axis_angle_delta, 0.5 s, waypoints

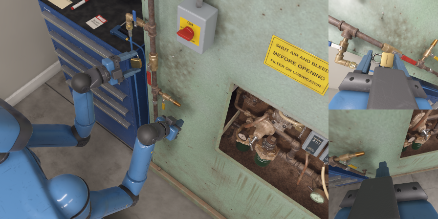R 615 -220 997, 81 -4 -59, -5 -100 0, 0. L 619 14 1200, 95 -29 -8, -18 -30 -94, 61. Camera -27 -679 2218, 44 37 -82, 64 -77 0

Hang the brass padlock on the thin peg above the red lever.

right position: 0.0 0.0 0.0
left position: 4.0 -12.6 3.0; rotation: 0.66 -0.52 -0.55 24.5; gripper: 5.1
